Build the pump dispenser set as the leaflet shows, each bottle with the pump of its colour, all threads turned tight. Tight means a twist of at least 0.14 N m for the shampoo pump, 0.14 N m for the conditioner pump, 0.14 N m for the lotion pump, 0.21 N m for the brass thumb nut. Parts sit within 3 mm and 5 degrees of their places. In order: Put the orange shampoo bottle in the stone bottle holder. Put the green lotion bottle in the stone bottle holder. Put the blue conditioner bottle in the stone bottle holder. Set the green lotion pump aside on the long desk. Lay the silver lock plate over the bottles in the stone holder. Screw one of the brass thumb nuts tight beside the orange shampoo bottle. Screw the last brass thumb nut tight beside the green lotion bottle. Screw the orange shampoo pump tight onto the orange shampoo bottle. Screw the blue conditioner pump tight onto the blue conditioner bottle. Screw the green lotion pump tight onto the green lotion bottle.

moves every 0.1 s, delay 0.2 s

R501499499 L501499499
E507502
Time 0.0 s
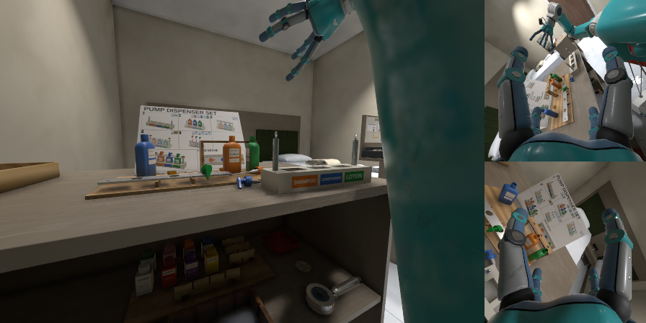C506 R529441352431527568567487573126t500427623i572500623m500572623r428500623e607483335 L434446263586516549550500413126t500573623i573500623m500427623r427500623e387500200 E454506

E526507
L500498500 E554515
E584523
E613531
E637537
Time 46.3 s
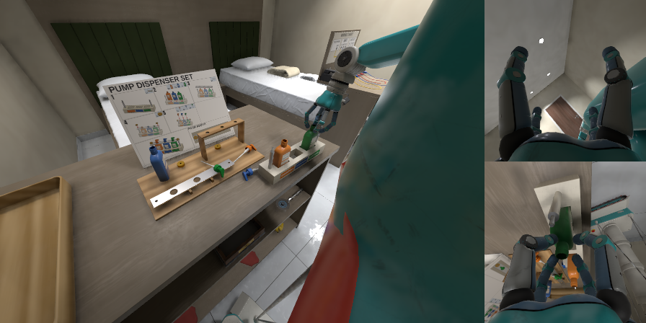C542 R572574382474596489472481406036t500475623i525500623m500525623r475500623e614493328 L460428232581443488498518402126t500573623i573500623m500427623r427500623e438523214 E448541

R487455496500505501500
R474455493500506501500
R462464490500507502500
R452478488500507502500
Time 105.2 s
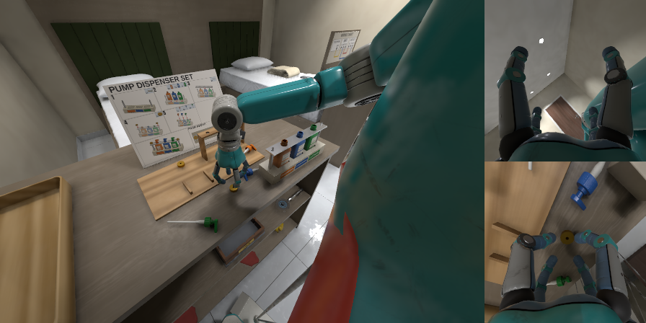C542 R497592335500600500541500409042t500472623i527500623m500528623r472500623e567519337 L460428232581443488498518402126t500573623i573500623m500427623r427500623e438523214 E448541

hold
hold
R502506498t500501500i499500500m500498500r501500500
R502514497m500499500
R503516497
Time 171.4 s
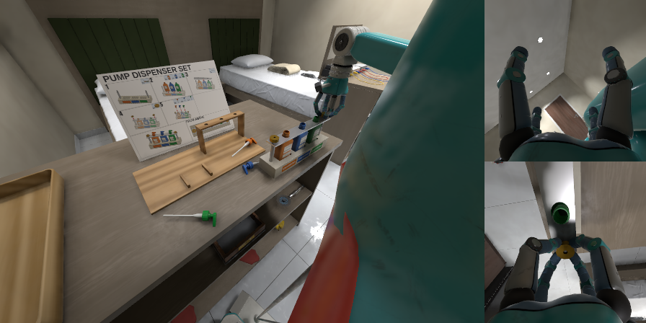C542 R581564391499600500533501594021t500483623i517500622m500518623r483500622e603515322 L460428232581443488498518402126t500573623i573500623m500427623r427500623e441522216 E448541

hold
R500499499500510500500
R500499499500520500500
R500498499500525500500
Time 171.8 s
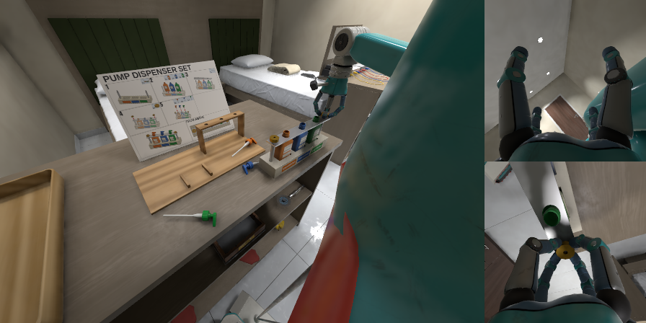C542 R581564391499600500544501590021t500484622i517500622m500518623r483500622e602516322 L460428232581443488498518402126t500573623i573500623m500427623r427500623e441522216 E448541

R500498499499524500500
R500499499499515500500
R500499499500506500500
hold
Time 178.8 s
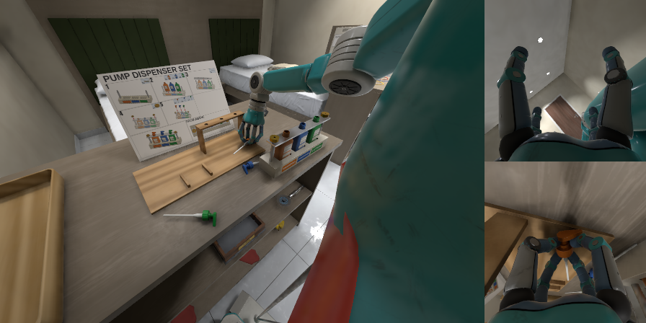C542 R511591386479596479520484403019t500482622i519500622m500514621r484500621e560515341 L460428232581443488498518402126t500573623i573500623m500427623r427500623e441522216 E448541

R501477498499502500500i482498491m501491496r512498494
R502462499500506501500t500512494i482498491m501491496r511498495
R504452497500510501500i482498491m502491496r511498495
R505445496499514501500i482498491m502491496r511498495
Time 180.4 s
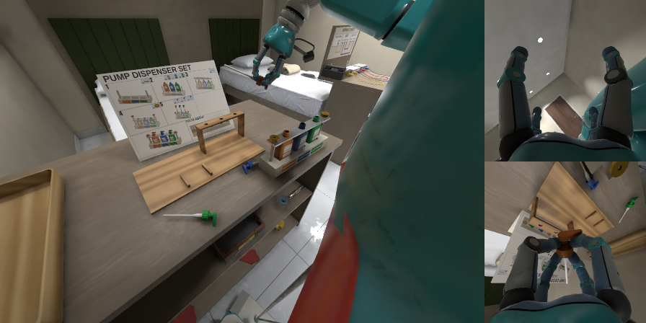C542 R518531379452588499426459447019t500482622i518500622m500514621r484500621e596503337 L460428232581443488498518402126t500573623i573500623m500427623r427500623e441522216 E448541

R509497492482540513500i481496489m503492496r511496494e510524473
R509498492481538514500i481496489m503492496r511496494
R508499492480537516500i481496489m503492496r510496495
R508500492478536517500i481496489m503492496r510496495
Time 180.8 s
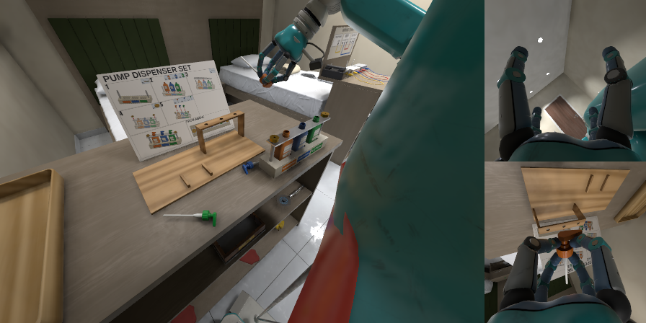C542 R522530375438578511424437517019t500482622i518500622m500515621r484500621e603515323 L460428232581443488498518402126t500573623i573500623m500427623r427500623e441522216 E448541

R508500492477534518500i481496490m503492497r510496496
R508500492476533519500i482496490m503492497r510496495
R508500492476532520500i482496490m503492497r510496495
R509500491474531522500i482496490m503492496r511496495
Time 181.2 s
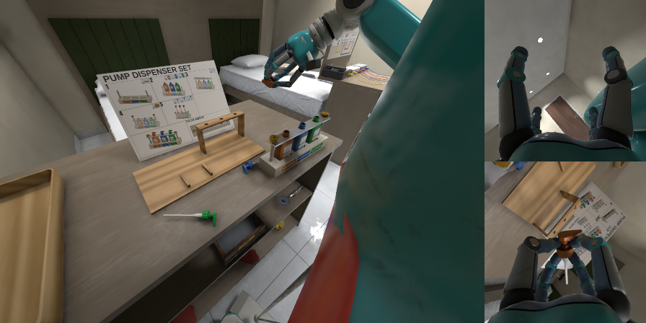C542 R525530373429567521458435564019t500483622i518500622m500515621r484500621e604523312 L460428232581443488498518402126t500573623i573500623m500427623r427500623e441522216 E448541

R509500492474529523500i482496490m503492496r510496495e485524464
R508501492473527524500i482496490m503492497r510496495e482522465
R508501492472525524500i481496490m503493497r510496495e481519466
R509501491471523525500i481496490m503493497r510496495
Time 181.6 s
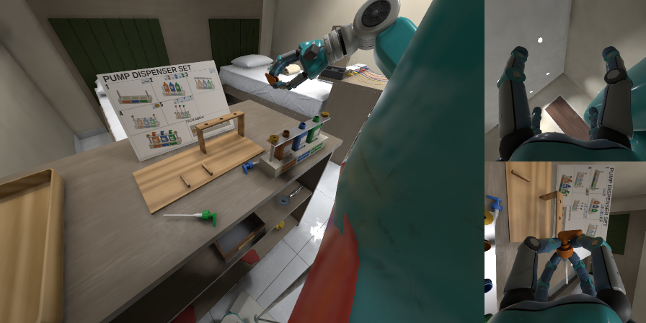C542 R529530370421552532511462592019t500483622i518500622m500515621r484500621e600533297 L460428232581443488498518402126t500573623i573500623m500427623r427500623e441522216 E448541

R509501490471522527500i482496490m503493497r510496495
R510501490471520528500i482496490m503493497r510495496
R510501489470518528500i482496490m503493497r510495496
R512502488469516529500i481496490m503493497r510495496
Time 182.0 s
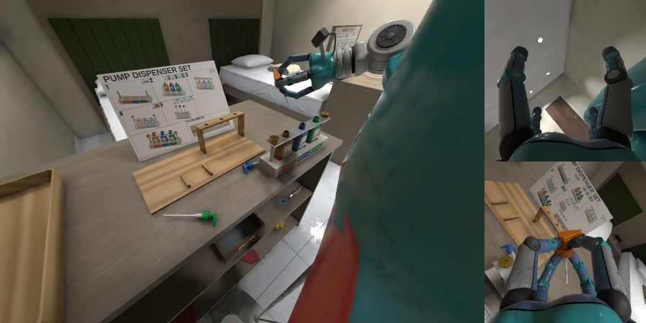C542 R532530366416536540547514587019t500483622i518500622m500515622r484500621e592541283 L460428232581443488498518402126t500573623i573500623m500427623r427500623e441522216 E448541

R513503487471514529500i482496490m504493497r510495495
R514505486479510522500i482496490m504493497r510495495e485503472
R514506487487506513500i482495490m504493497r510495495e491500478
R510504491494502506500i482495490m504493497r510495495
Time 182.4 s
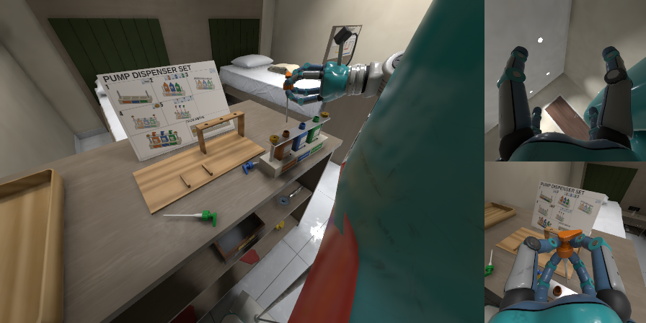C542 R537531361414519547547567558019t500483622i518500622m500515622r484500621e585544269 L460428232581443488498518402126t500573623i573500623m500427623r427500623e441522216 E448541

R505501496498500502500i482495490m504493497r510495495
Ri481495489m504494497r510495495
R500499500500500500500t501513493i481495490m504494498r510495496
Rt501513493i482495490m504494498r509495496
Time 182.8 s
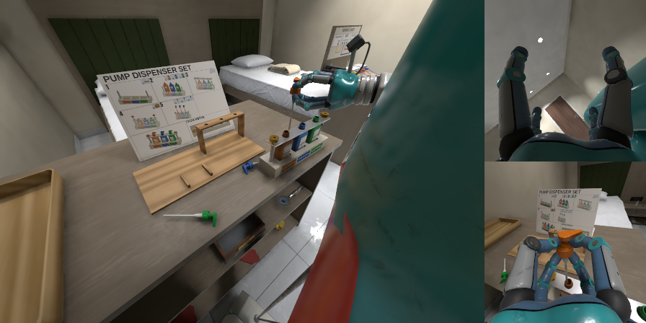C542 R541533358414516549543575550019t500483622i518500622m500515622r484500621e583543263 L460428232581443488498518402126t500573623i573500623m500427623r427500623e441522216 E448541

Rt501513493i482495490m504494498r509495496
Rt501513493i482495490m504493497r510495495
Rt501513493i482495490m504493497r510495495
Rt501513493i482495490m504494497r510495495
Rt501513493i482495490m504494497r510495495
Rt501513493i482495490m504494498r509495496
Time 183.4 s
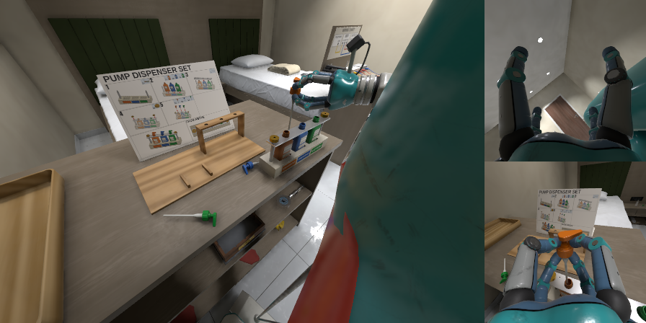C542 R541533358414516549543575550019t500483622i518500622m500515622r484500621e583543263 L460428232581443488498518402126t500573623i573500623m500427623r427500623e441522216 E448541

Rt501513493i482495490m504494498r509495496
R498499500501500498500t501513493i482495490m504494498r509495496
R496500501503500497500i482495489m504494497r509494495
R496500501i482495489m504494497r509494495
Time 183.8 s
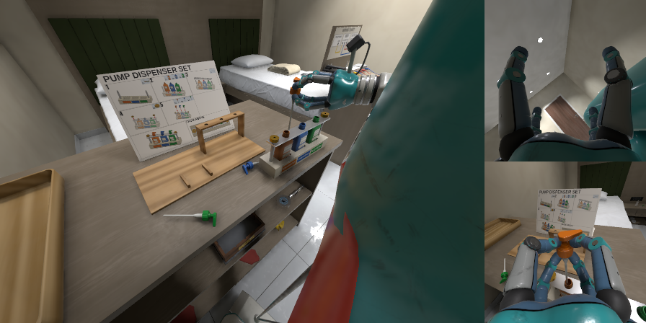C542 R541533358414516549543575550019t500483622i518500622m500515622r484500621e583543263 L460428232581443488498518402126t500573623i573500623m500427623r427500623e441522216 E448541

R498501501501500499500t501513493i482495490m504494498r509494496
R499502500t501513493i482495490m504494498r509494496
R500503500t501513493i482495490m504494498r509494496
R501505500t501513493i482495490m504494497r510494496
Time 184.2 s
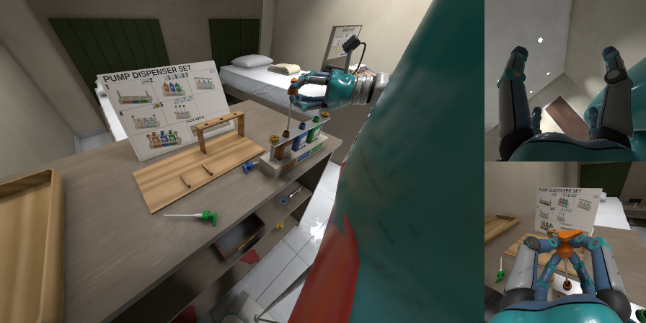C542 R539534359415517549545573552019t500483622i518500621m500515622r484500621e582544263 L460428232581443488498518402126t500573623i573500623m500427623r427500623e441522216 E448541

R501508499t501513493i482495490m504494497r509494496
R501513499t501513493i482495490m504494497r509494496
R501517499i482495490m504494497r509494495
R501519499t501513493i482495490m504494498r509494496
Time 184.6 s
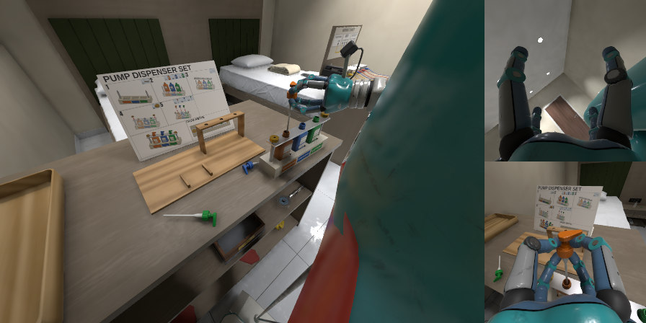C542 R539536359415518549545572552019t500483622i518500621m500515622r484500621e582544263 L460428232581443488498518402126t500573623i573500623m500427623r427500623e441522216 E448541

R501521499t501513493i482495490m504494498r509494496
R502522499t501513493i482494490m504494498r509494496
R502522499i482494490m504494497r509494496
R502519499i482494490m504494497r509494496
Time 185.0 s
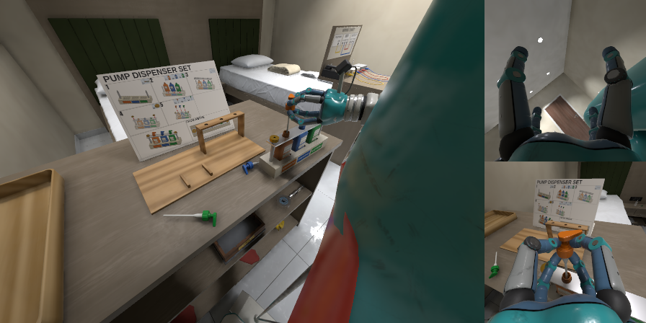C542 R540545358415518549545572552019t500483622i518500621m500515622r484500621e580544261 L460428232581443488498518402126t500573623i573500623m500427623r427500623e441522216 E448541

R501516499i482494490m504494497r509494496
R501511499t501513493i482494490m504495498r509494496
R501508499t501513492i482494490m504495498r509494496
R501505500t501513492i482494490m504495498r509494496
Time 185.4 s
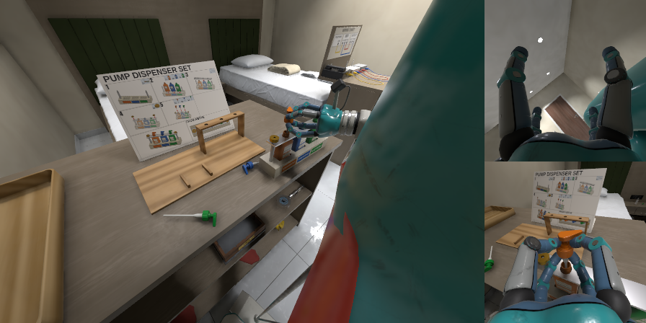C542 R540554358415517549545572552019t500483622i518500621m500515622r484500621e578544260 L460428232581443488498518402126t500573623i573500623m500427623r427500623e441522216 E448541

R500503500t501513493i482494490m504494498r509494496
R500501500t501513493i482494490m504494498r509494496
Rt501513493i482494490m504494498r509494496
Rt501513493i482494490m504494497r509494496
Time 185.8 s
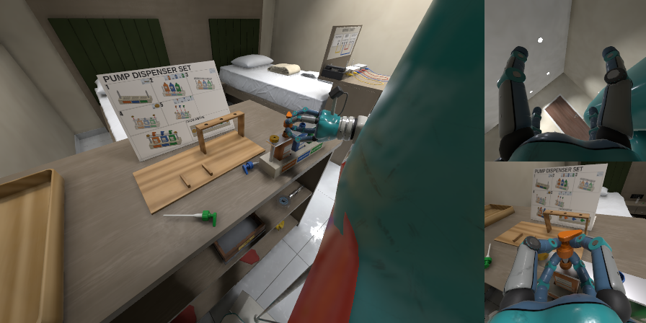C542 R541557358415517549545572552019t500483621i518500621m500515622r484500621e578544260 L460428232581443488498518402126t500573623i573500623m500427623r427500623e441522216 E448541

Rt501513493i482494490m504494497r509494496
Rt501513493i482494490m504494497r509494496
R501499500t501513493i482494490m504495498r509494496
Rt501510495i485498493m503496498r507497497
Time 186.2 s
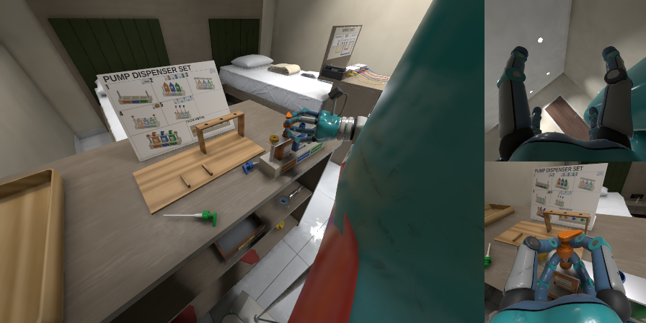C542 R540557358415518549545572552019t500483621i518500621m500515622r484500621e578544260 L460428232581443488498518402126t500573623i573500623m500427623r427500623e441522216 E448541

Rt500504498i494498497m501498499r503498499
R501499500t500499500i501500500m500501500r499500500
Rt500498500i502500500m500502500r498500500
Rt500497500i503500500m500503500r497500500
Rt500497500i503500500m500504500r496500500
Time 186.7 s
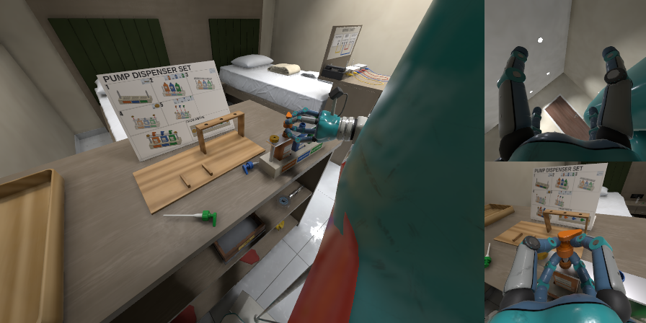C542 R541557358415518549545572552022t500481622i520500622m500516622r482500621e578544260 L460428232581443488498518402126t500573623i573500623m500427623r427500623e441522216 E448541

Rt500492501i508500501m500511501r491500501
Rm500510501
Rt500494501m500508501r493500501
Rr496500501
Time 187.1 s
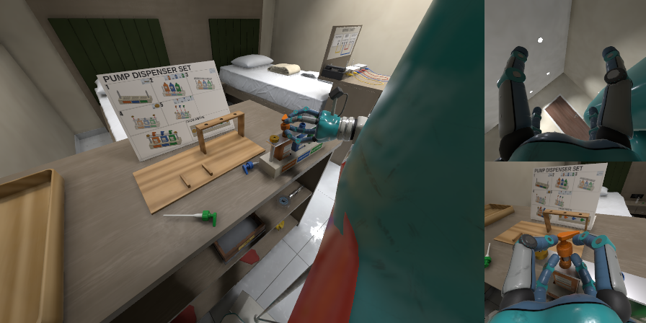C542 R541557358415518549545572552035t500475622i525500622m500523622r476500622e578544260 L460428232581443488498518402126t500573623i573500623m500427623r427500623e441522216 E448541

R501498499i502500500
R505496497501500498500
R510494494503499495500m500501500e503499496
R512489493511496486500
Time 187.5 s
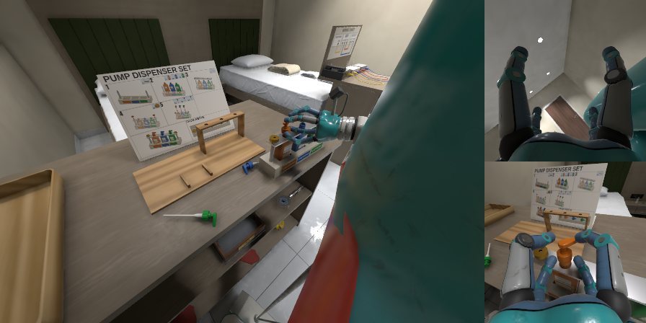C542 R541557358415518549545572552044t500471623i529500623m500529623r471500623e578544260 L460428232581443488498518402126t500573623i573500623m500427623r427500623e441522216 E448541

R512483493519492477500
R509481495523489471500
R506483496524487469500
R503487498523485469500
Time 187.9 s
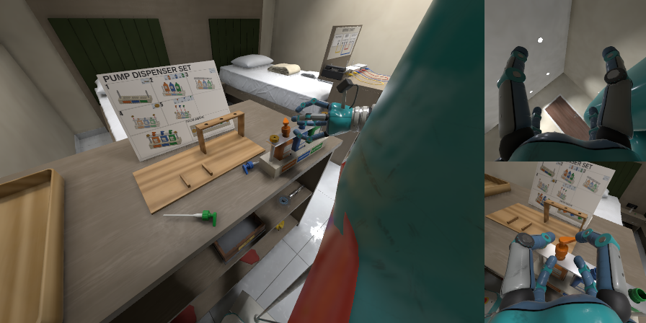C542 R546552355417530547556547568045t500471623i529500623m500529623r471500623e583543259 L460428232581443488498518402126t500573623i573500623m500427623r427500623e441522216 E448541

R500490500522483469500
R499493501522481470500e521493517
R498495502521479471500e520493519
R497497502519477472500e523491523
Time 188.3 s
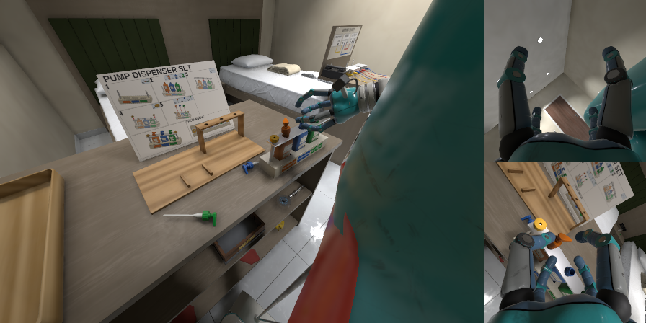C542 R547547355427553542543488589045t500471623i530500623m500529623r471500623e595539264 L460428232581443488498518402126t500573623i573500623m500427623r427500623e441522216 E448541

R497498502518475472500
R497498503517474473500
R496498503516472474500
R495499503514470474500
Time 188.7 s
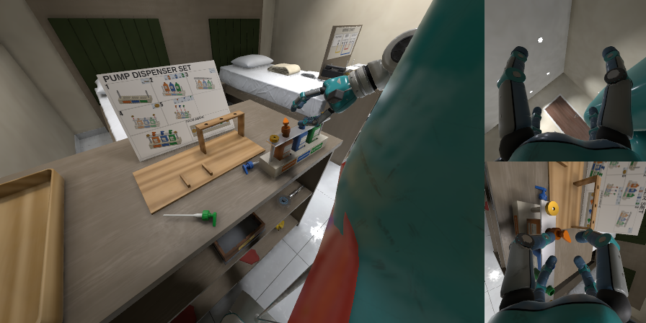C542 R546547355437569536503456590045t500471623i530500623m500529623r471500623e603535271 L460428232581443488498518402126t500573623i573500623m500427623r427500623e441522216 E448541

R495499503512470475500
R495499503511468476500i499500500m500499500e513480541
R495499503510467477500e509478541
R495499503508466478500e507475543
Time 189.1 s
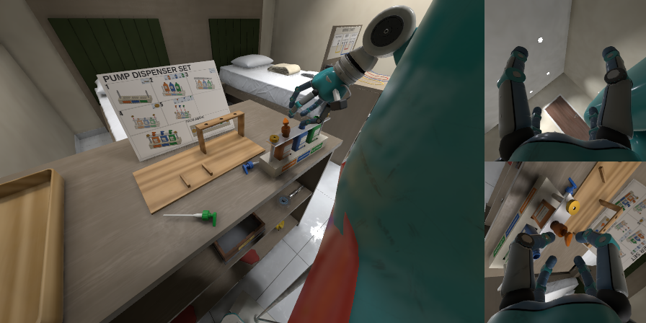C542 R544548356453584527448448568045t500471623i530500623m500529623r471500623e612527287 L460428232581443488498518402126t500573623i573500623m500427623r427500623e441522216 E448541

R495499503506465479500e504473544
R496500503504464480500e499473543
R495499503502463481500e495472542
R495499502500462482500e491473540
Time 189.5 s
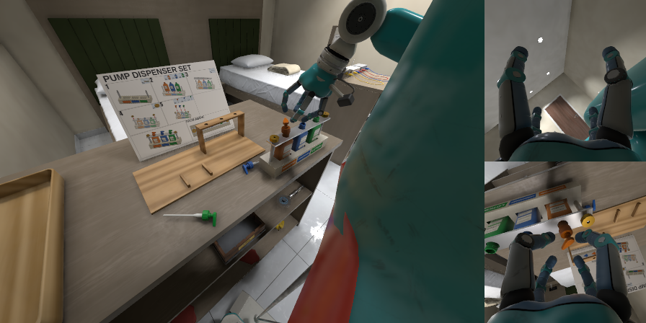C542 R542548357470594517409466525044t500471623i529500623m500529623r471500623e615517305 L460428232581443488498518402126t500573623i573500623m500427623r427500623e441522216 E448541

R496499502499462483500e487475537
R496499503497462484500
R496499503495464486500
R497499502496477491500
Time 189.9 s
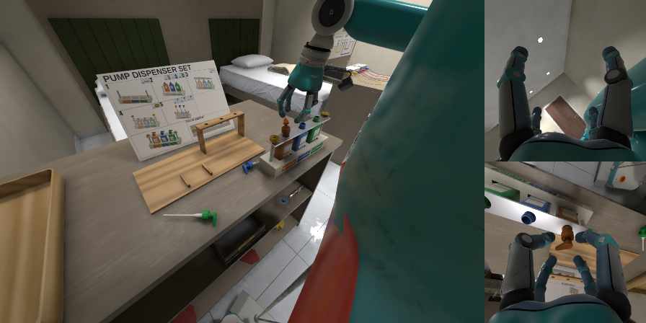C542 R541549358490599506405492470044t500471623i529500623m500529623r471500623e612506323 L460428232581443488498518402126t500573623i573500623m500427623r427500623e441522216 E448541

R499499500498490497500
hold
hold
hold
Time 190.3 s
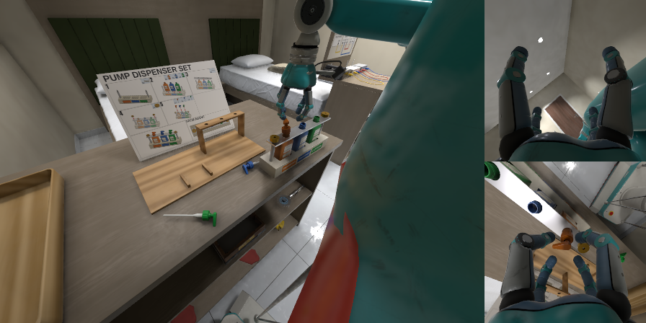C542 R540549359500600500417500444044t500471623i529500623m500529623r471500623e607500331 L460428232581443488498518402126t500573623i573500623m500427623r427500623e441522216 E448541

hold
hold
R493504499498497492500
R487509499497493485500e469494526
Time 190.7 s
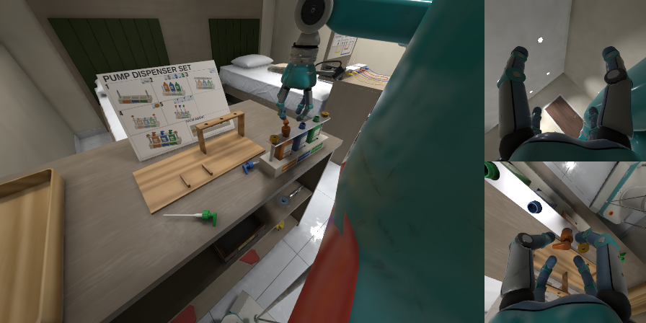C542 R540549359500600500417500444044t500471623i529500623m500529623r471500623e607500331 L460428232581443488498518402126t500573623i573500623m500427623r427500623e441522216 E448541

R490513501498495489500e478495518
R499517500
R504517498
R504513498500500500500
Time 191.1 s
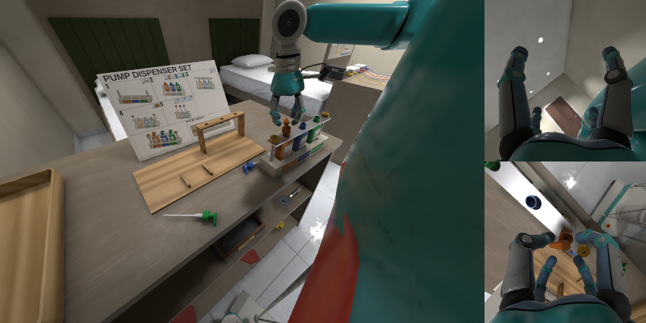C542 R537554358514599497422510439044t500471623i529500623m500529623r471500623e599498338 L459428232581443488498518402126t500573623i573500623m500427623r427500623e441522216 E448541

R502510499
R501507500t500504500i497500500m500496500r504500500
R501503500t500512500i489500500m500489500r512500500
Rt500512500i489500500m500489500
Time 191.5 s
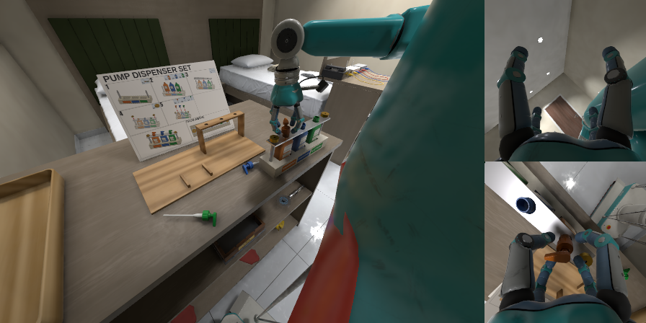C542 R538560358514599497422509438044t500471623i529500623m500528623r471500623e598501337 L460428232581443488498518402126t500573623i573500623m500427623r427500623e441522216 E448541

Rt500511500i488500500m500489500r512500500
Rt500505498i492500497m500492497r508500497
Rt500512493i483500490m500482490r517500490
R501499499501500502500t500519488i473500482m500472481r526500482
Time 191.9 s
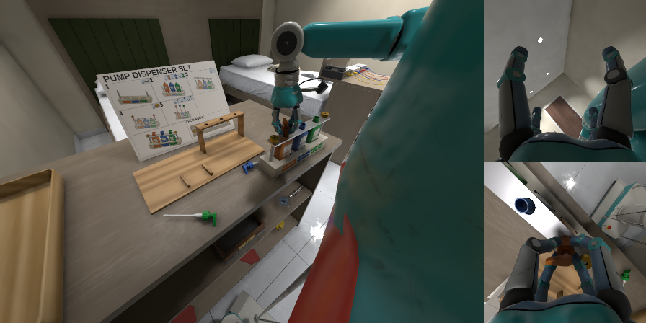C542 R538561358514599497422509439023t500483624i519500624m500519624r482500624e598501337 L460428232581443488498518402126t500573623i573500623m500427623r427500623e441522216 E448541

R504499499502500510500t500519488i473500482m500472482r526500483
R506499499504500517500t500514492i480500489m500480488r519500489
R506498499503500513500t500513493i481500490m500480489r518500490
hold
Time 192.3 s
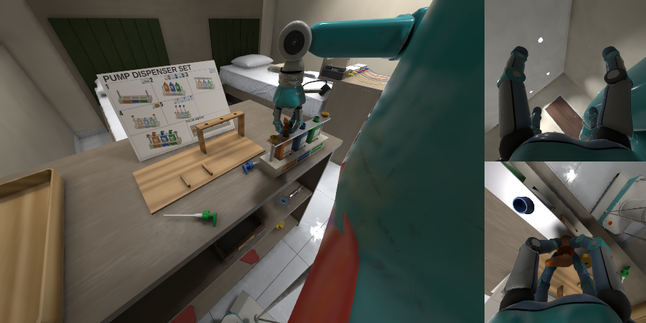C542 R538561358505600499421503439020t500484622i517500622m500517622r484500622e602501335 L460428232581443488498518402126t500573623i573500623m500427623r427500623e441522216 E448541

R500499500500500501500
hold
R500499500
hold
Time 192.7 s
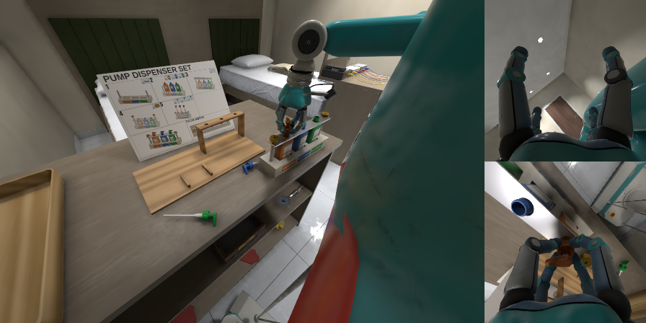C542 R539561358497600501421498439020t500484622i517500622m500517622r484500622e608499331 L460428232581443488498518402126t500573623i573500623m500427623r427500623e441522216 E448541

R500501500
R500502500
R500502499
R501502499
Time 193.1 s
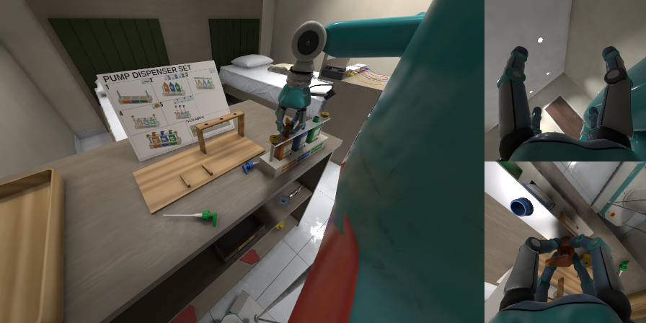C542 R539561358496600501421498439020t500484622i517500622m500517622r484500622e607500331 L460428232581443488498518402126t500573623i573500623m500427623r427500623e441522216 E448541

R501502500
R501502500
hold
R500501499t500515492i479500488m500479488r520500489
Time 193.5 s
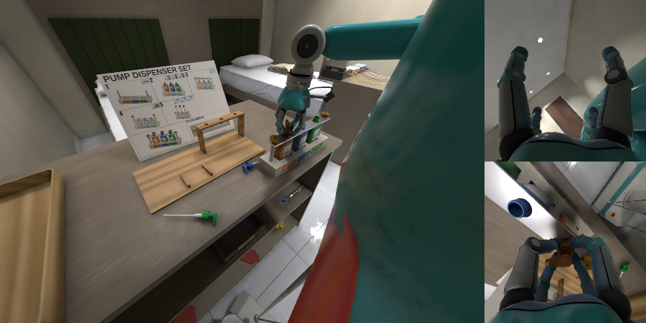C542 R539563358496600501421498439020t500484622i517500622m500517622r484500622e607500331 L460428232581443488498518402126t500573623i573500623m500427623r427500623e441522216 E448541

R500499499t500517490i476500485m500476485r522500486
hold
R501499500i477500486
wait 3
R500499499500523499500t500513493i481499490m501480489r518499491
R500499499499546497500
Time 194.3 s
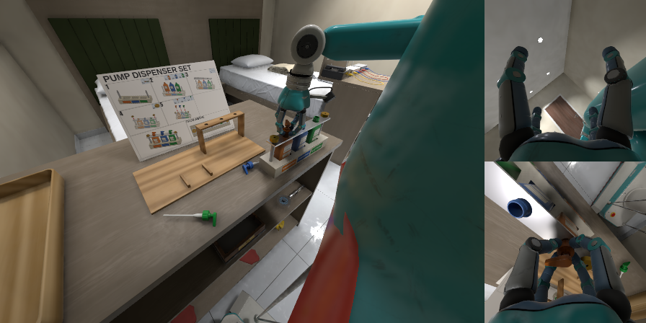C542 R539563358496600501421498439020t500484622i517500622m500517622r484500622e607500331 L460428232581443488498518402126t500573623i573500623m500427623r427500623e441522216 E448541

R499499499499555498500t500515492i479499488m501479488r519499489
R500500500500556500500t500514493i481499490m501480489r518499490e493523489
R500500500500557500500t500515492i479499489m501479488r520499489
R501500499500557500500t500516491i478499487m501477487r521499488
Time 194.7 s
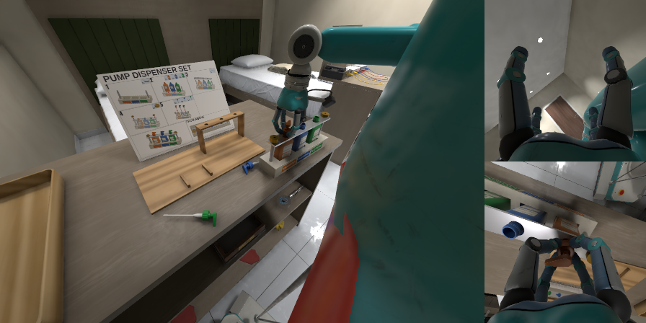C542 R539563358500600500401500488020t500484622i517500622m500517622r484500622e605505329 L460428232581443488498518402126t500573623i573500623m500427623r427500623e441522216 E448541

R500500499500557500500t500518489i475499484m501475484r524499485
R500500499501557500500t500520488i473499482m501472482r526499483e494516491
R500500500501557500500i473499482r526499483e497508495
R500500500500557501500i473499482r526499483e498505497
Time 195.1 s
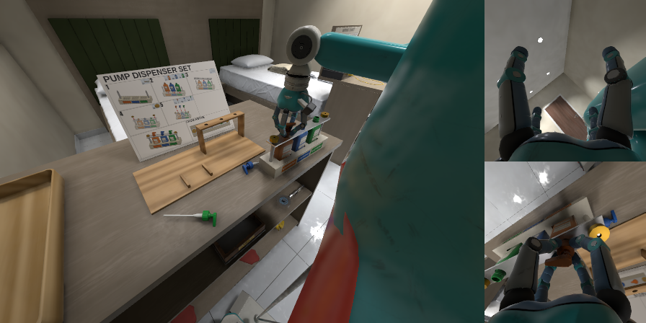C542 R539563358500600500425500566020t500484622i517500622m500517622r484500622e602515324 L460428232581443488498518402126t500573623i573500623m500427623r427500623e441522216 E448541

R500500500500557501500t500517490i476499486m501475485r523499486e499502498
R500500499500557500500t500515492i480499489m501479488r519499489e501499501
R501500500501558500500t500517490i477499486m501476485r522499487e501499500
R501500500501557501500t500515492i480499489m501479488r519499490e499503498
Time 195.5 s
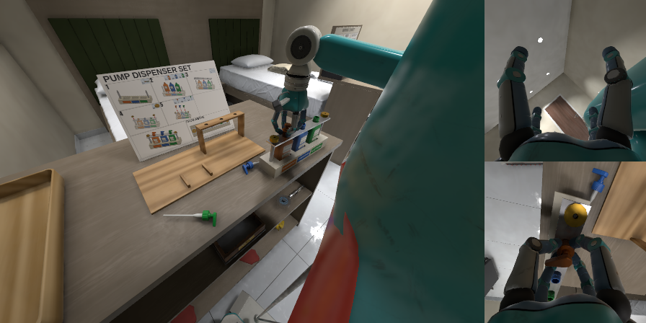C542 R539563358500600500499500600020t500484622i517500622m500517622r484500622e601518322 L460428232581443488498518402126t500573623i573500623m500427623r427500623e441522216 E448541

R500500499500557501500t500517490i477499486m501476485r522499487e499503498
R500500499500557501500t500515492i480499489m501479488r519499490e500499501
R500500500500557500500t500517490i477499486m501476485r522499487e497505497
R501500500500553500500t500514492i481499489m501480489r518499490
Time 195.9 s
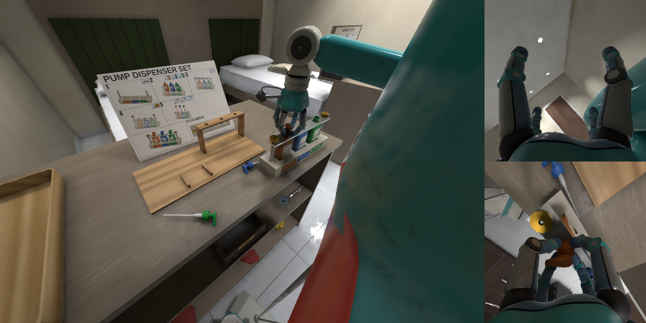C541 R539563358500600500574500567020t500484622i517500622m500517622r484500622e601518322 L460428232581443488498518402126t500573623i573500623m500427623r427500623e441522216 E448541

R500500500500533500500t500505498i493500497m500493497r507500497
R500499500501512500500t500499500i501500500m500501500r499500500
Rt500498500i502500500m500502500r498500500
R501500500500499500500t500497500i503500500m500503500r497500500
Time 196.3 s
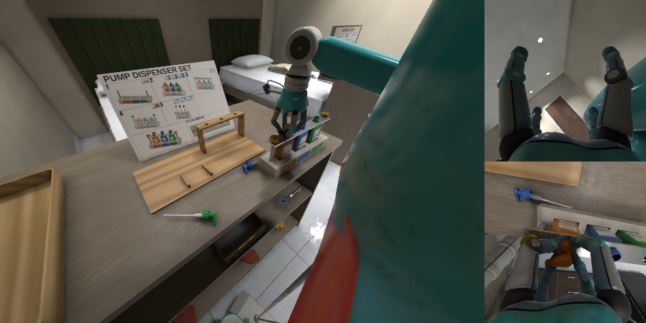C541 R539563358500600500600500503020t500484622i517500622m500517622r484500622e599522320 L460428232581443488498518402126t500573623i573500623m500427623r427500623e441522216 E448541

R501500499500497500500t500496500i504500500m500503500r496500500
R501499499500492500500t500491500i508500500m500508500r491500500
R500498500500474500500i507500501m500508501r492500501
R500498501500454500500r494500501
